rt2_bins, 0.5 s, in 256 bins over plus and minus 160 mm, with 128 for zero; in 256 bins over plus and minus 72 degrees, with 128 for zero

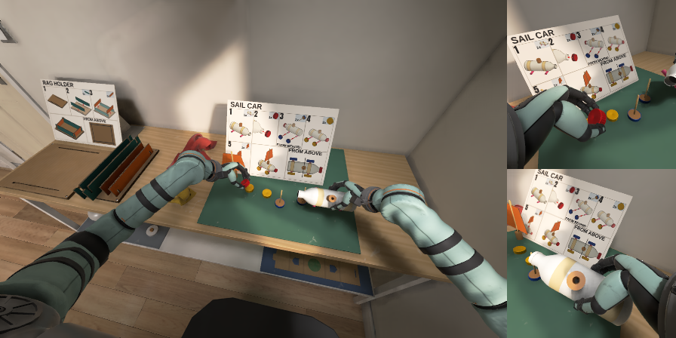R 496 -155 126, -2 48 -88, 100 2 -1, 47, tips 12 11 105, 20 71 105, 5 70 105. L 505 135 133, -8 -55 -83, -99 10 3, 23, tips 13 -22 104, 22 -58 105, 5 -58 105. Base. Head 11 42. Camera 126 16 642, 65 15 -74, 20 -98 -2

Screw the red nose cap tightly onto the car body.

0 147 145 169 134 72 138 152 128 128 128 128 128 128 128 128 128 118 76 168 81 155 160 229 128 128 128 128 128 128 128 128 128 128 128 128 128 128
